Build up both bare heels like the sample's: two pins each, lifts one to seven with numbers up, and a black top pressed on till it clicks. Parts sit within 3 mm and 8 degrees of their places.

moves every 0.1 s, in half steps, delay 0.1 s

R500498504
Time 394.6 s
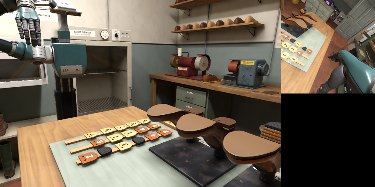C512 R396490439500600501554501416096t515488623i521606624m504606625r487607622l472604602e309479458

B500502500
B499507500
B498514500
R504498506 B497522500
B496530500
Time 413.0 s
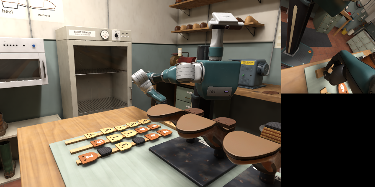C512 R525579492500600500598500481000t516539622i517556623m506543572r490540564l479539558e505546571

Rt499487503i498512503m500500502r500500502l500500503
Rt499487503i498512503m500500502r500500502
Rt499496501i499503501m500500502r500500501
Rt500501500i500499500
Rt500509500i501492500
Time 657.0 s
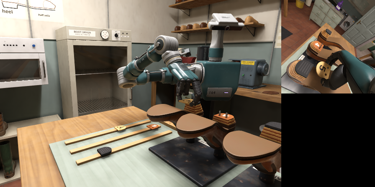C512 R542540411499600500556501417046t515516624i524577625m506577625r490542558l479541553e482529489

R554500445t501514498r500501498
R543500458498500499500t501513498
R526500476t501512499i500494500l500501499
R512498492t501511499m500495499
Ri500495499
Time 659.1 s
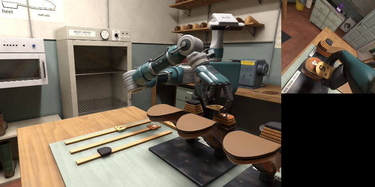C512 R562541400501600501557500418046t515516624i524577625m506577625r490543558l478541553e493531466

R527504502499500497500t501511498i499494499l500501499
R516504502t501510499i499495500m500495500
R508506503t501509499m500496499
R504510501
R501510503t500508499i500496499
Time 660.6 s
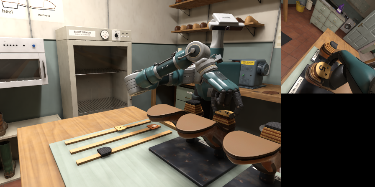C512 R568546399503600500557498418046t515516624i524577625m506577625r490543557l478541552e494533464

Rt501511499i500495500m500496500r500499501
R503502503t501515498i500494499m500494499r500500499l501500500
Rt501514498r500501498l501500499
Rt501511499m500495499
Rt500507499i500496500m500497499
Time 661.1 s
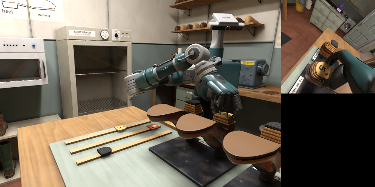C512 R568548400503600500556498417045t515516624i524577625m506577625r490542557l478541552e494534465

Rt500502500i500499500m500499500r500499500
Rt500499500i500501500m500501500r500499501l500500501
Rt500499500i500501500m500501500
Rt500499500i500502500m500502500
Rt500498500i500503500m500503500
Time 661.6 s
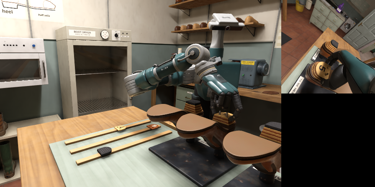C512 R568548400503600500556498417049t515514625i524578625m506578625r490542557l478541552e494534465

Rt500496500i500504500m500504500
hold
Rt500498500r500500503l500500502
Rr500500504l501497503
R502494501i499500500r500499503l501498504
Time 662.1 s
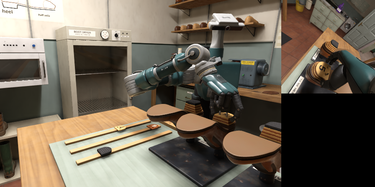C512 R568548400503600500556498417056t514511625i524582625m506582625r490542558l478541553e494534465

R495478496t501501500r500500502l500500502
R486462497r500500502l500500502
R468460518r500500502l500500502
R449466545r500500502e465480553
R438480571r500500502l500500502
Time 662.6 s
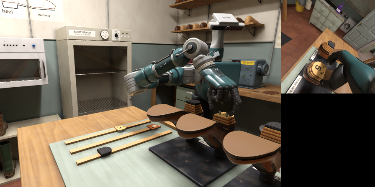C512 R564542400503600500556499417056t515511625i523582625m506582625r490541563l478539557e493532466

R435494585
R435502589501500503500r500499501l501500501
R435500589r500499501
R435502589
R435502589499500502500
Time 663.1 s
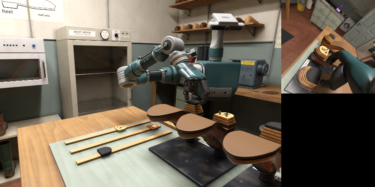C512 R547540421502600500556499417056t515511625i523582625m506583625r490541565l479539559e481528493

R435508589
R436516587501500503500e512462658
R438532582e527470653
R440548576
R446564570501500503500
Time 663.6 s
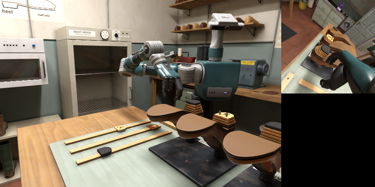C512 R529544444501600500556499417056t515511625i523582625m506583625r490540566l479539559e481519533

R452576561
R457584552
R459588547499500502500
R469588538
R480584525e515512523
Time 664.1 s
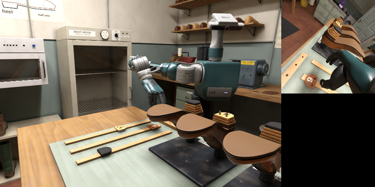C512 R516564460500600500556500417056t515511625i523582625m506583625r490540566l479539559e493516559

R491570512e504512508
R497550503e499502497
R500526500e498498495
R502510501
R503500499
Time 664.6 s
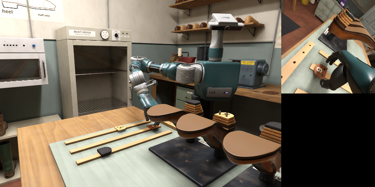C512 R513580464500600500557500418056t515511625i523582625m506583625r490540566l479539559e495517562

hold
hold
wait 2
R501498496
hold
hold
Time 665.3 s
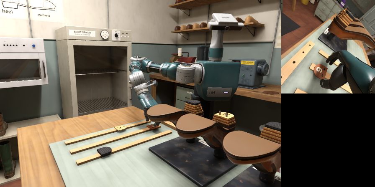C512 R513580464500600500556500417056t515511625i523582625m506583625r490540566l479539559e495517562

hold
R503518499
R503532499
R502532501
R500522500
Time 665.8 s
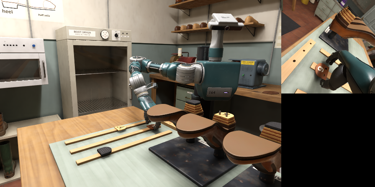C512 R513584463500600500556500417056t515511625i523582625m506583625r490540566l479539559e494517561

hold
R503504499
hold
hold
Rt500502500i500497500m500497500
Rt500505500i500495500m500495500
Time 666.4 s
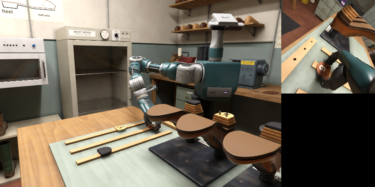C512 R513586463500600500556500417056t515511625i523582625m506582625r490540566l479539559e493517560

Rm500495500
Rt500504500i500496500m500495500
Rt500501500i500499500m500499500
Rt500507499i500497500m500497499r500500499l500500499
Rt500513498i500495499m500495498r500500497l500500497
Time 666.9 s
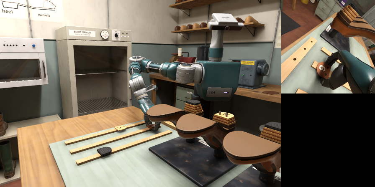C512 R513586463500600500556500417046t515515625i523577625m506577625r490540566l479539559e493517560

Rt501514498i500493499m500494498
Rt501514498i499492499m500492499r500500497l501500497
Rt501514498m500492499r500500497l501501498
R502496501l501501498
R502480501t501513498i500494499m500494498r500500497l500500498
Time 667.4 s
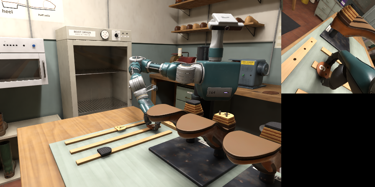C512 R513586463500600500556500417043t515517624i523575625m506576625r490540561l479540555e493517560

R503462499t501511499m500495499l500500498
R507440492t501509499i500496500m500496499r500501497l500500498
R513424483t500508499l500501498
R522412470t500507499i500497499m500497499
R529406457t500506499i500497499r499501500l500501500e472504454
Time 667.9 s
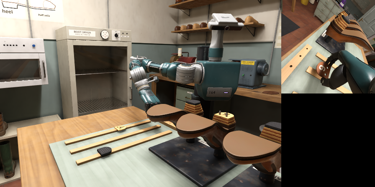C512 R514572461500600500556500417044t515517625i524576626m506576625r490541557l479540552e494517561

R531402450t500505500i500498500m500498500r499501501l500500501e463512437
R533402446t501508499i499497500m500497500e461510428
R539410440t501512498i499495499m500495499
R546422432t501511498r500501499l500501499
R553440419t501509499r500501498
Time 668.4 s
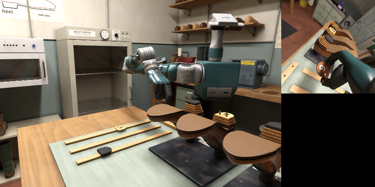C512 R523547447499600500556500417044t516517624i523576625m507576625r490542558l478541553e485518543

R559458411i500495500
R563478406501500498500l500500499
R565490405t500510499
R567498405
R566500407t500508499i499496499m499496499e529520370
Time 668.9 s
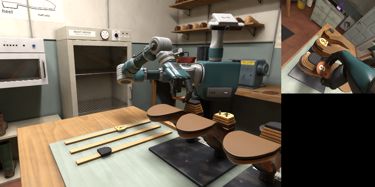C512 R538540422500600501556500417044t516517624i524576626m507576625r490543556l478542551e479527503

R562500414t500507499m499497499l501500500
R554498422t500506499i500497499r500500501l501500501
R542500439
R531500456t501510499i500496500m500496500
R518498479t501513498i499494499m500494499
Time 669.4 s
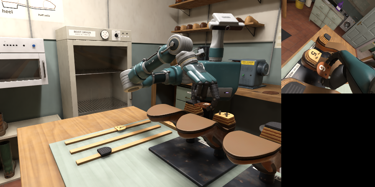C512 R551540401500600501556501417044t516516624i524576625m506576625r490543557l478541552e488531474

Rt501514498i499493499r500500499l500500499
Rt501512498
R501500503t501511498i500494499
Rt500510499i500495500m500495499
Rm500496499r500501499
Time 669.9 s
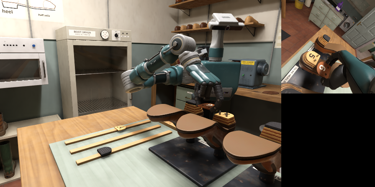C512 R553540400500600500556500417044t516517624i524575625m506576625r490543557l478541551e490531471

Rt500509499
R502498505t500508499i499496499
Rt500506499i499497499m500497499r500500501
Rt500505499m500498499r500499502l501500501
Ri500497500l501499502
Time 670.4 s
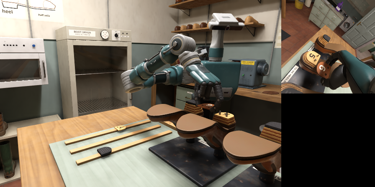C512 R553540400500600500556500417044t515516624i523576625m506576625r490543556l478542551e490531471

Rt501510499i500496500m500496499
R510500502t501515498i500493499m500493499
R525500501t501515498r500500499l500501499
R540502500t501514498r500501498
R553504500t501512498i499494499m500494498
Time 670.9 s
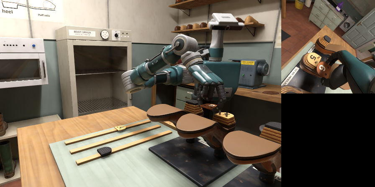C512 R556540400500600500556500417043t516517624i524575625m506576625r490542558l478541552e491531470

R556506499t500510499i499495499m500495499l500500499
R549506501t500509499m500496499
R535506502t500508499i500496499
R523504502i500496500
R510504502
